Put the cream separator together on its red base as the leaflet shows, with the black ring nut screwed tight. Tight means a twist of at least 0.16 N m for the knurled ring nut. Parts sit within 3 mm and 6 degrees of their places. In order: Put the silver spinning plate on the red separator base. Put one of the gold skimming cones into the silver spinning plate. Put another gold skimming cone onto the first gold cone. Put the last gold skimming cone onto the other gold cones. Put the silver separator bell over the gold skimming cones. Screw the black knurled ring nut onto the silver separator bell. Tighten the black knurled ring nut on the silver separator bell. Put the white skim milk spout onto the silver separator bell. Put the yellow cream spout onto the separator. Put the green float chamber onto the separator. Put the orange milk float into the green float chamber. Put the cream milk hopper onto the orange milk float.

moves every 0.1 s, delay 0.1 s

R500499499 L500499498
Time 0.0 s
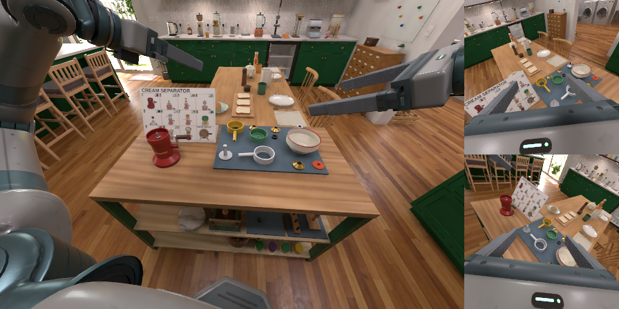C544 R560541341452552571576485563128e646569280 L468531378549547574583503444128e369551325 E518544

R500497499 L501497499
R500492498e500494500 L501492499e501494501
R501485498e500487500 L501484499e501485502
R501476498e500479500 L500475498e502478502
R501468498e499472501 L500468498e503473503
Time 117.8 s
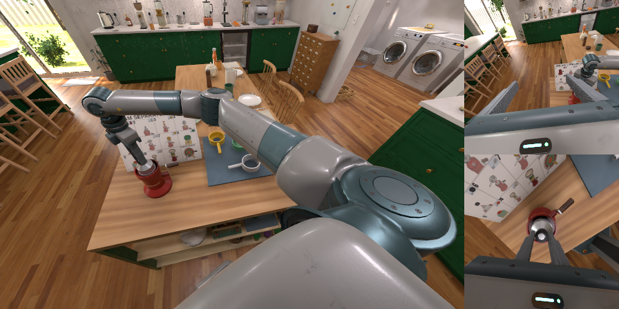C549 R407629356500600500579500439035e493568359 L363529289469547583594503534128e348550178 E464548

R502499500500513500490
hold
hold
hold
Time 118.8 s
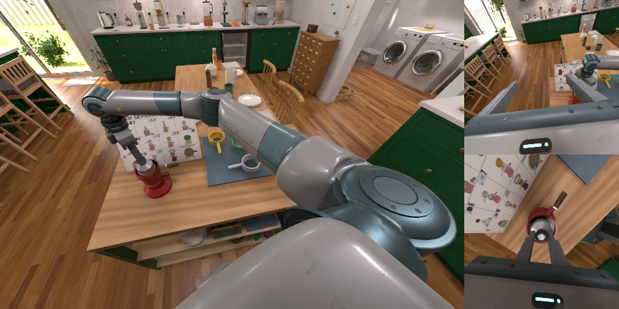C549 R407629356500600500566500425046e493568359 L363529289469547583594503534128e348550178 E464548

hold
R501499500500488500500
R501499500500466500500
R501493500500457500500
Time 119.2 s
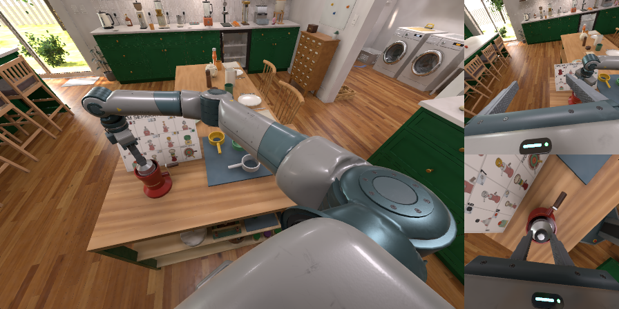C549 R407629356500600500573500431047e493568359 L363529289469547583594503534128e348550178 E464548

R502483499500465500500
R506475500
R515472503
R530476507
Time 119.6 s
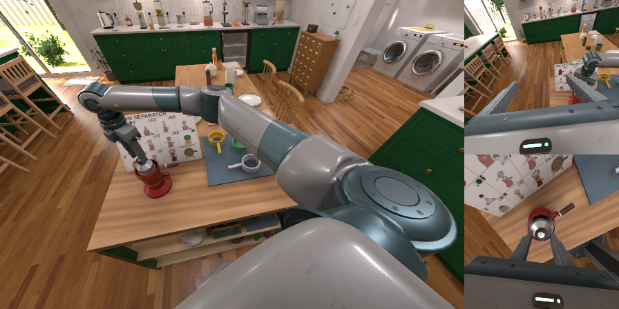C549 R408625356500600500590500455047e493565359 L363529289469547583594503534128e348550178 E464548

R548483512501499500500
R562492516503499499500
R572499519504499498500
R576504520504499497540
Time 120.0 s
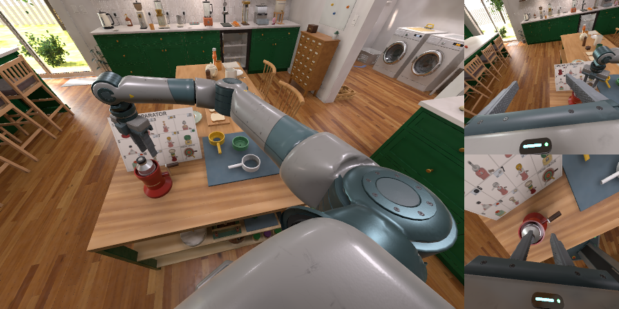C549 R424620360500600503590501457047e508563368 L363529289469547583594503534128e348550178 E464548

R578507520504498497540
R578510520504498497540
R579512520505498497534
R579514520505499497500
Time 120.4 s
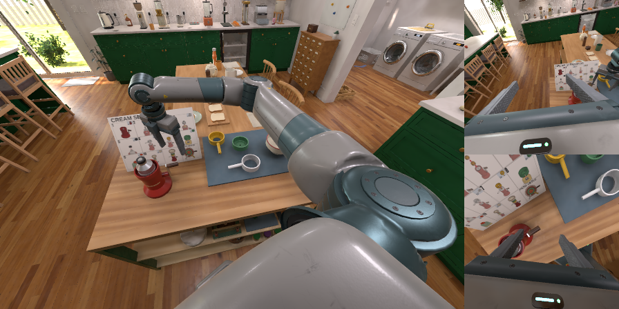C549 R444622366502600507591501459110e524564373 L363529289469547583594503534128e348550177 E464548

R578515520505499497500
R577516520505499497500
R576518519504498497500
R576520519504498497500
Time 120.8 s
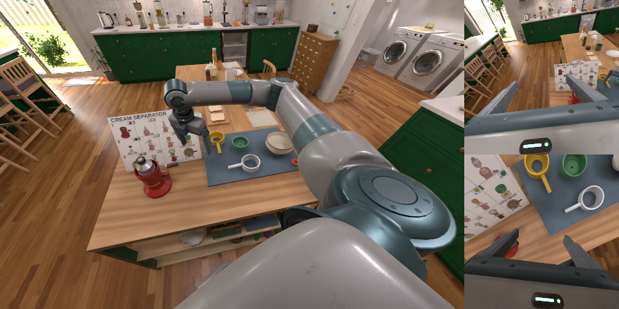C549 R470627373505599514592501460120e551566376 L363529289469547583594503534128e348550177 E464548

R576521519504498497500
R575522519505498497500
R575524519505498497500
R573527518505499497500e567503483
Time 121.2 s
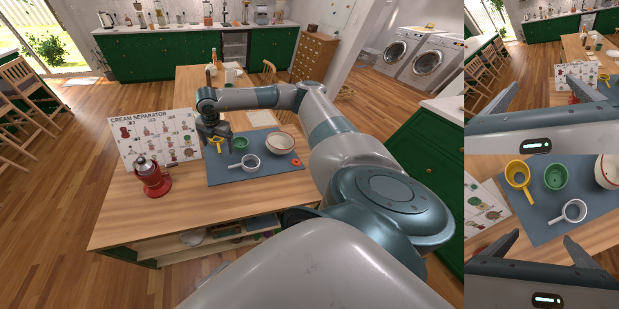C549 R493634379507598519593501462120e573569373 L363529289469547583594503534128e348550177 E464548

R572529518505499497500e565502480
R570533518505499498500e560500478
R568536518506498498500
R563541516505498498500
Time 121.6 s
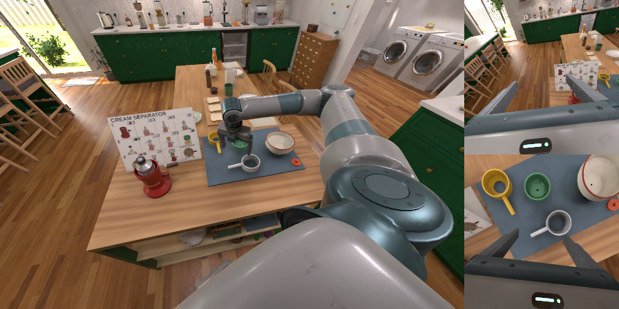C549 R514644385509597524593500464120e593569367 L363529289469547583594503534128e347550177 E464548

R554544513504499498500
R541543510503499499500
R527537506
R515529503
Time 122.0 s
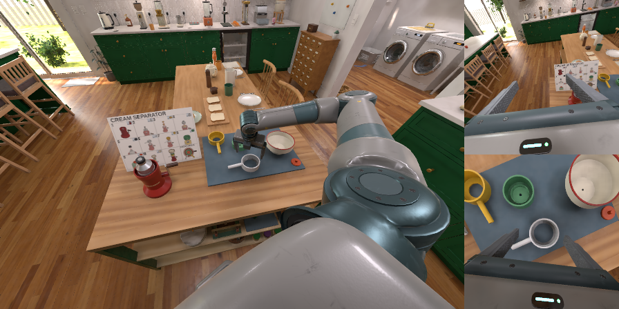C549 R528656388510596527594500465120e602570362 L363529289469547583594503534128e347550178 E464548

R507520501
R503513500
R501508500
R500505499
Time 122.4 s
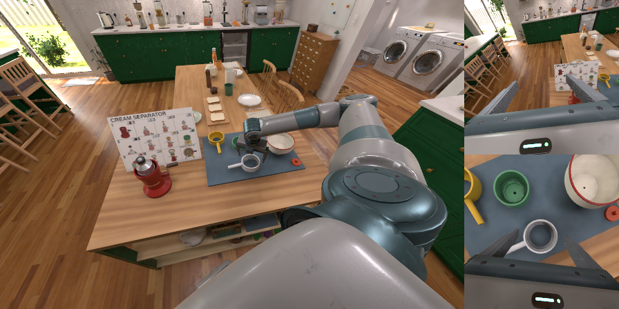C549 R530663389510596528594500465120e604572360 L363529289469547583594503534128e347550178 E464548

hold
hold
R501500499
hold
hold
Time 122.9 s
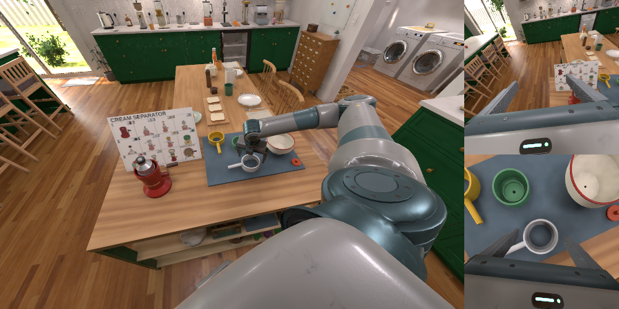C549 R530664389510596528594500465120e604573360 L363529289469547583594503534128e347550178 E464548

hold
R500499499
R499500499
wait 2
R500499499
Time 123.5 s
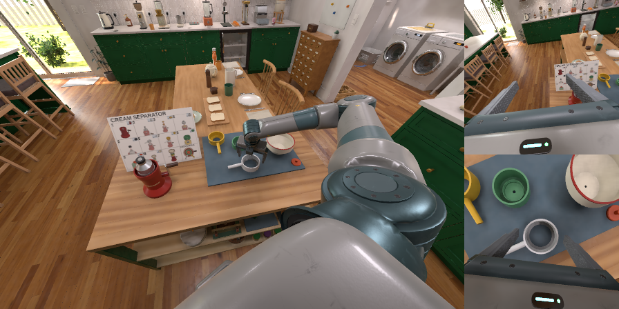C549 R530664389510596528594500465120e604573360 L363529289469547583594503534128e347550178 E464548

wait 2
R500506499
R500514499
R500522499
R500525500
R500522500
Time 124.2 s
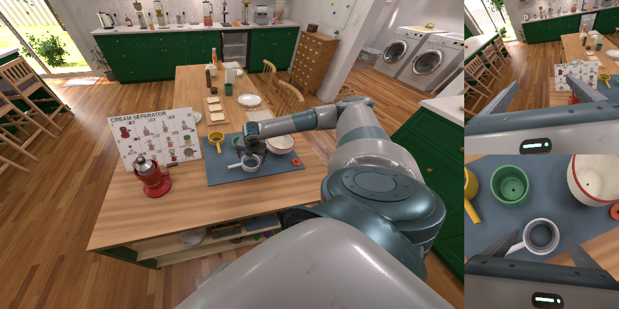C549 R530668389510596528594500465120e602576360 L363529289469547583594503534128e347550178 E464548

R500517499
R500510499
hold
hold
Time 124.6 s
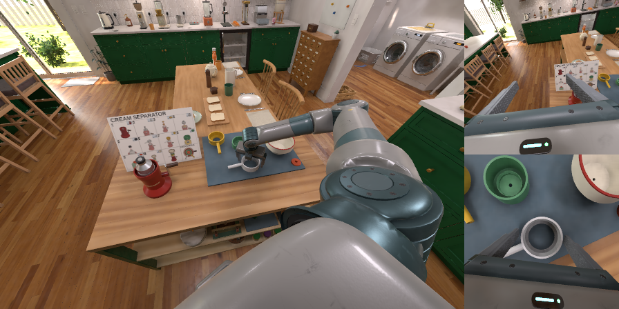C549 R530674389510596528594500465120e601578360 L363529289469547583594503534128e347550178 E464548

hold
R500499500500500500460
R501499500500500500460
R501499500500500500460
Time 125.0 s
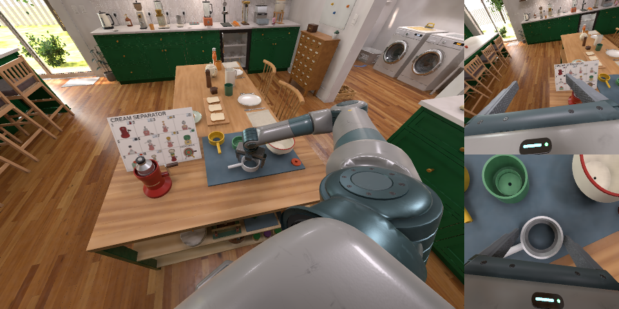C549 R530674389510596528594500465118e601578360 L363529289469547583594503534128e347550178 E464548

R501499499500500500490
R500499499500500500490
R500499499500500500490
Re498497502
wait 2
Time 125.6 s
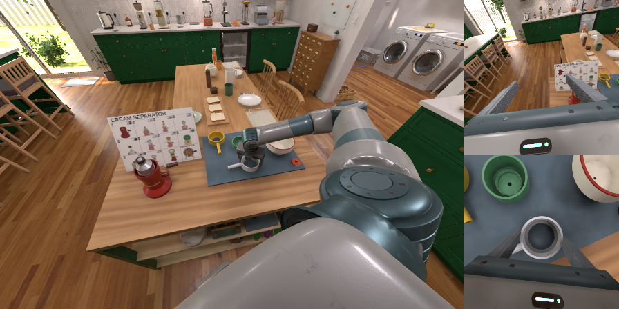C549 R530674389510596528594500465101e601578360 L363529289469547583594503534128e347550178 E464548

hold
hold
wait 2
R500488499
R499476499
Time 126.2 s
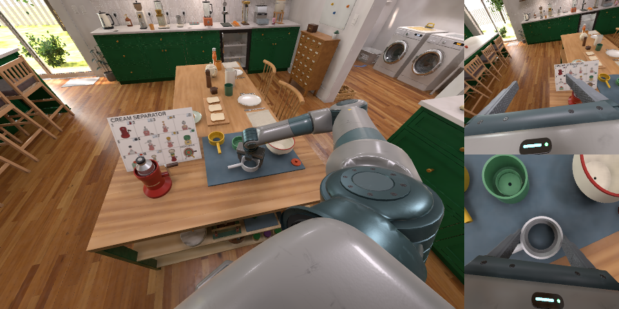C549 R530675389510596528594500465101e601577361 L363529289469547583594503534128e347550177 E464548

R493458498500498500500
R486445496500495500500
R474437493500490500500
R463436490500486500500e483481513
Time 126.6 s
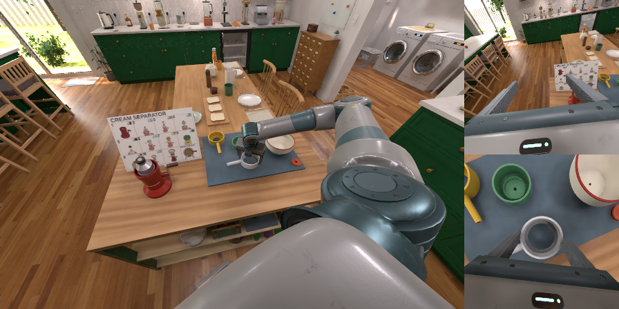C549 R528665388509596528594500467101e602574361 L363529289469547583594503534128e347550177 E464548

R453439487500483499500
R446444485500482499500
R440450483500482500500
R437454482500482500500
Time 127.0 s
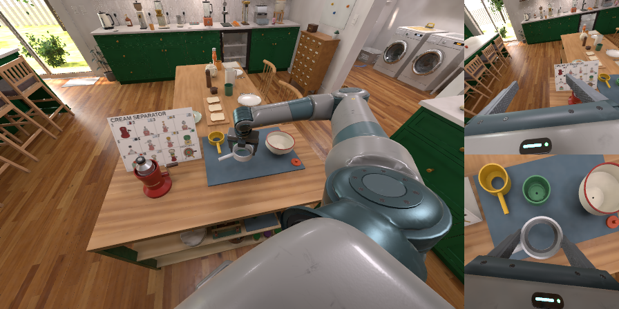C549 R515646385505595529598500482101e596569365 L363529289469547583594503534128e347550178 E464548

R434458481500482500500
R432461481500481500500e438489520
R430465481500481500500e435488518
R429468480500481500500e434487515
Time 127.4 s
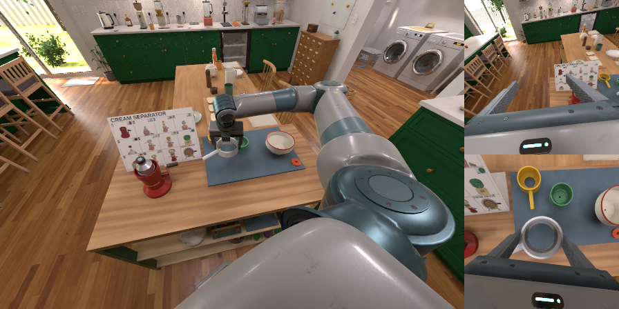C549 R493631379499596530600499504101e575565373 L363529289469547583594503534128e347550177 E464548

R428470479500482501500e434487512
R427472479500482501500
R427474479500482501500
R426476479500481501500
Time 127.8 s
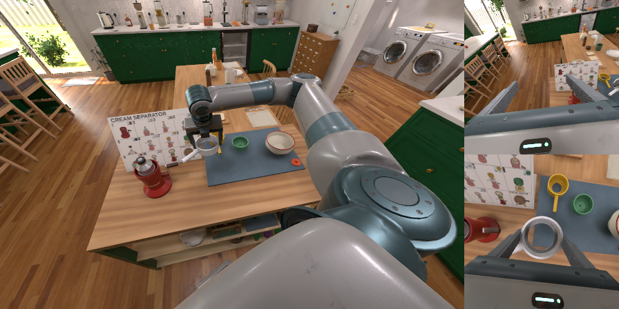C549 R473624374494596529598500521101e560562376 L363529289469547583594503534128e348550177 E464548

R426478479500481501500
R425480478500481501500
R425482478501481501500e432489491
R425484478501481501500e434490488
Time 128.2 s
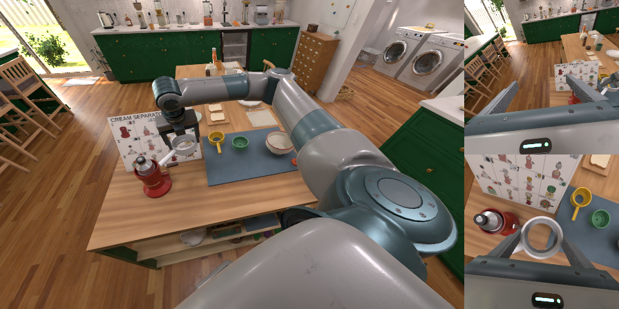C549 R447616367488596526591500542101e533558375 L363529289469547583594503534128e348550178 E464548

R425487478501482501500e435490485
R425490478500482501500
R428495479500485501500
R434500481500488501500
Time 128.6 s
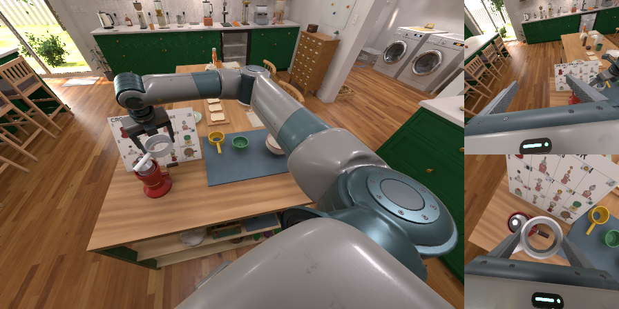C549 R424612361483596524581499559101e513555370 L363529289469547583594503534128e348550178 E464548

R449506485
R465510490
R482511495500498502500
R493511498
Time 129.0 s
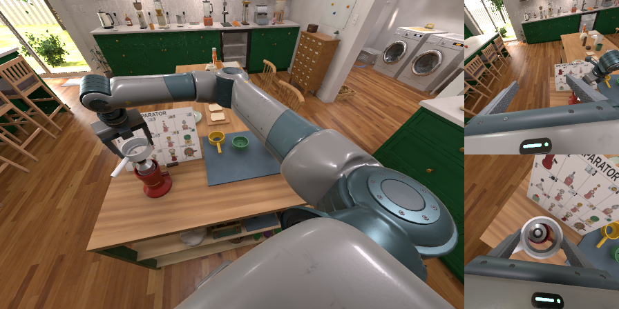C549 R409614357482596522576499565101e503556366 L363529289469547583594503534128e348549178 E464548

R499508500
R501506500
hold
R501502499
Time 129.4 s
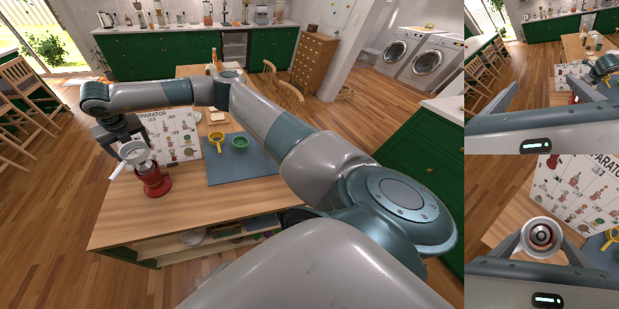C549 R406617356480595522575501566101e502558365 L363529289469547583594503534128e348549178 E464548

hold
hold
hold
hold
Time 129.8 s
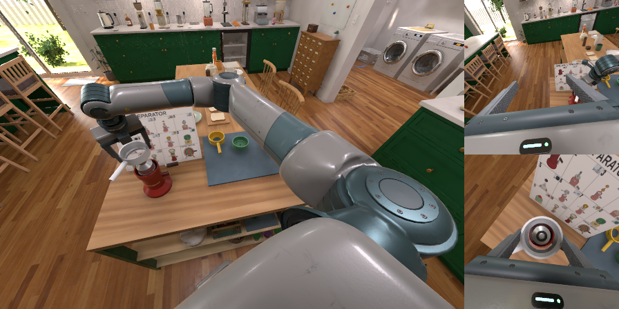C549 R406618356480595522575500566101e502558365 L363529289469547583594503534128e348549178 E464548

hold
R502499500
R503499500
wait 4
R502508500
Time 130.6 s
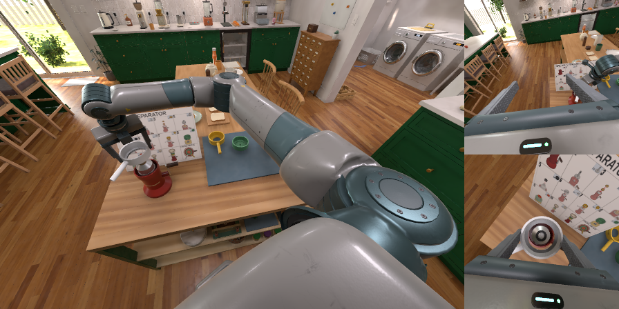C549 R407618356480595522575500566101e502558365 L363529289469547583594503534128e348549178 E464548

R502518500
R502533500
R502543500
R501544500
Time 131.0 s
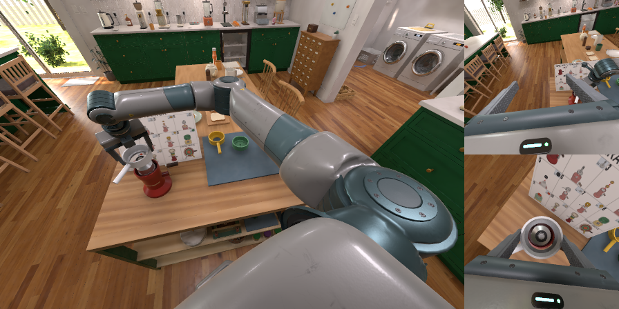C549 R407624356480596522575500566101e502561365 L363529289469547583594503534128e348549178 E464548

R502541500
R501531500
R502522499
hold
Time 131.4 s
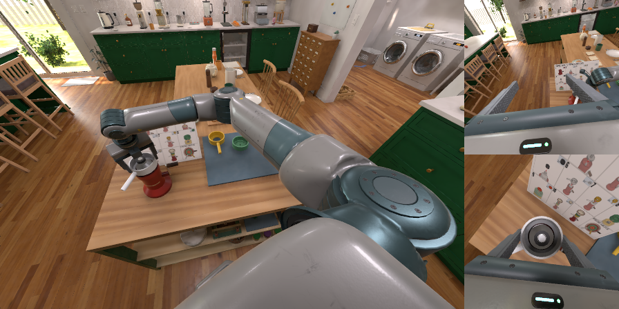C549 R407637356480595522575500566101e503570364 L363529289469547583594503534128e348549178 E464548

R502505499
hold
hold
R501500500500500500515
hold
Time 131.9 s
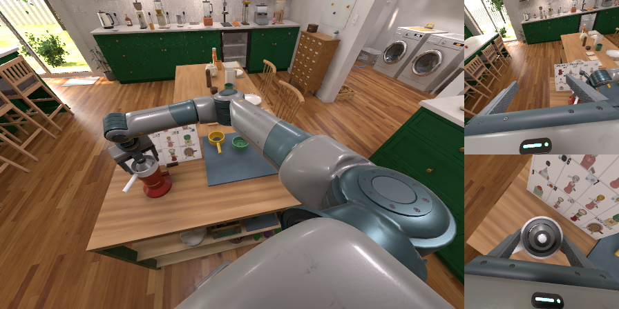C549 R407639356480595522575500566101e503571364 L363529289469547583594503534128e348549178 E464548

hold
hold
R502497500
R502489500
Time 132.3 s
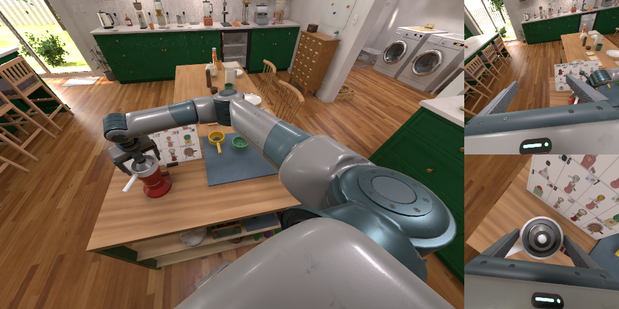C549 R407639356480596522575500566116e502571364 L363529289469547583594503534128e348549178 E464548

R502478500
R501462500
R502451500
R506449503
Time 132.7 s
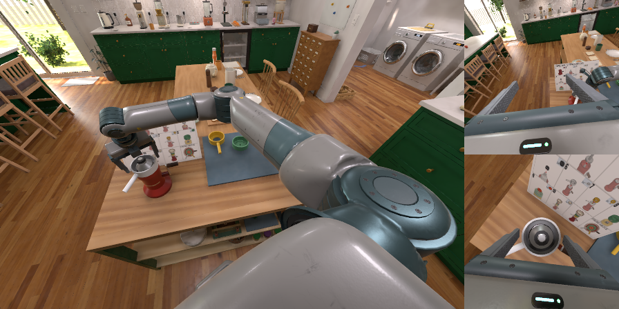C549 R407632356480595522575500566116e503568365 L363529289469547583594503534128e348549178 E464548

R513454508
R527465518501500500500
R539475529501499500500
R551486538501499501500e554492521
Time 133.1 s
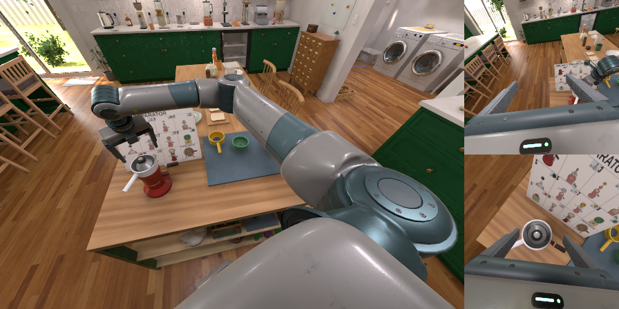C549 R411619360480595523575500566116e505560367 L363529289469547583594503534128e348549178 E464548

R556494543501498501504e562495521
R558500546501498501500
R558504547501498501500
R558508547502498501500
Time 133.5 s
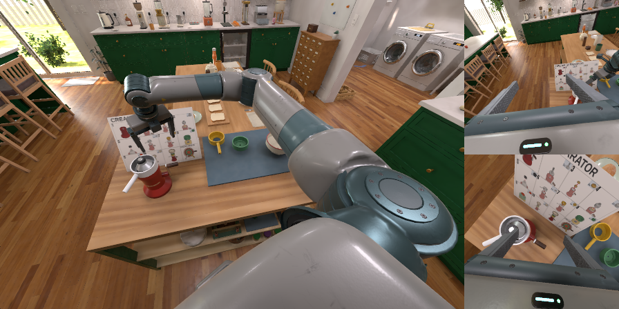C549 R429617374478595523573500568120e528559374 L363529289469547583594503534128e348550177 E464548

R558511547502498501500
R557514548502498501500
R556516549501498501500
R554518549501498502500
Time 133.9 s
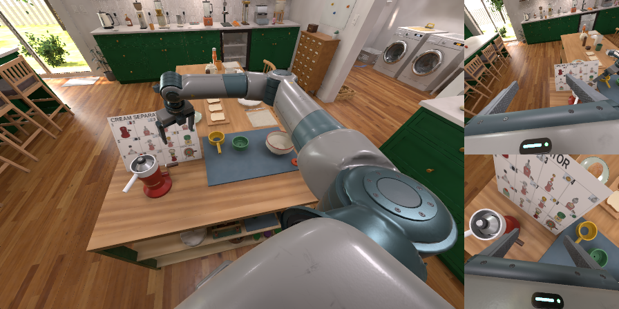C549 R444621387476594525572500570120e543561376 L363529289469547583594503534128e348550177 E464548

R553520550501498502500
R552522550502498502500e548508496
R550525550502498501500
R548528550502498501500
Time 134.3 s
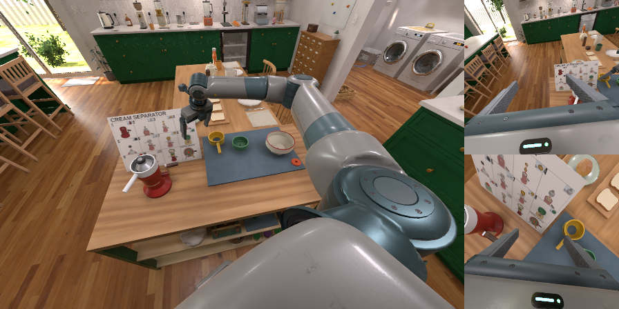C549 R460627403474593525570500571120e560564376 L363529289469547583594503534128e348549177 E464548

R545531551502498501500
R541535551502498502500
R537539551
R530543551502498502500
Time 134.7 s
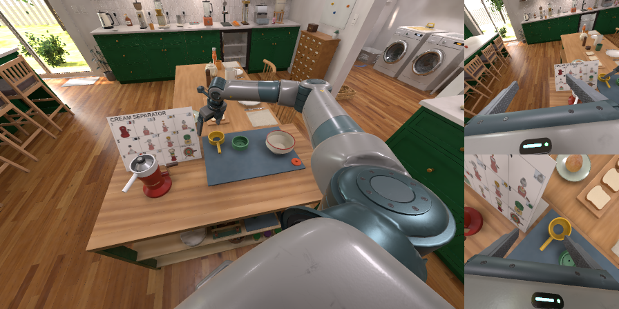C549 R474638420472593526568500573120e573568373 L363528289469547583594503534128e347549178 E464548

R523547549
R512549544502499501500
R503548538502499501500e475521500
R496540528
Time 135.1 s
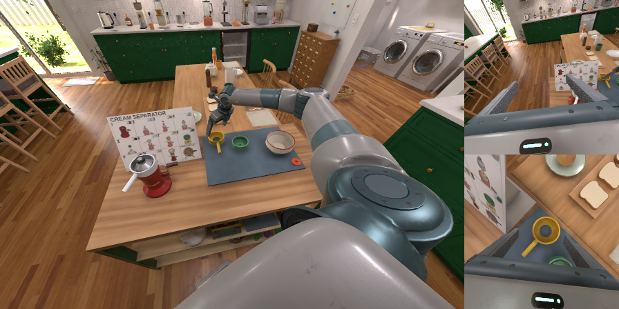C549 R480651433471592526567501574120e572573372 L363528289469547583594503534128e347549178 E464548

R493530519
R494521510
R496514504
R499509501
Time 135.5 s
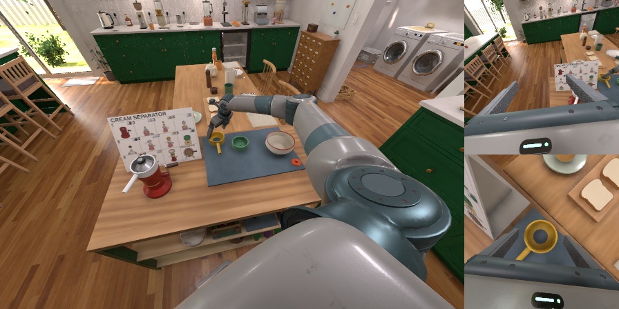C549 R478662440470592526567500575120e566579372 L363529289469547583594503534128e348550177 E464548

R500506499
R500504499
hold
hold
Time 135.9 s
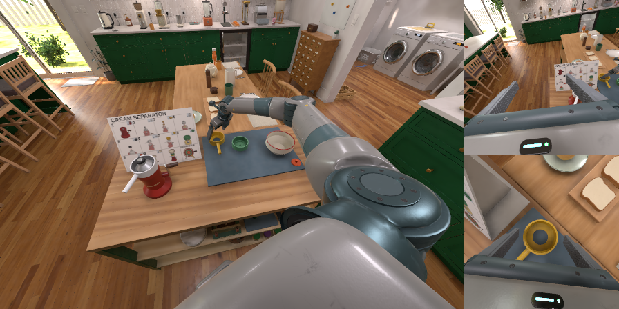C549 R478664440470592527567500574120e564580372 L363529289469547583594503534128e348550177 E464548

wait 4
R500499498
hold
hold
R500499499
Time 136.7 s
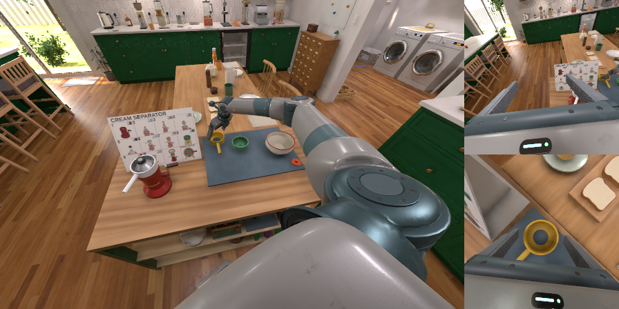C549 R478665440470592527567500574120e564580372 L363529289469547583594503534128e348550177 E464548

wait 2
R500506499
R501513499
R501521499
R501524500
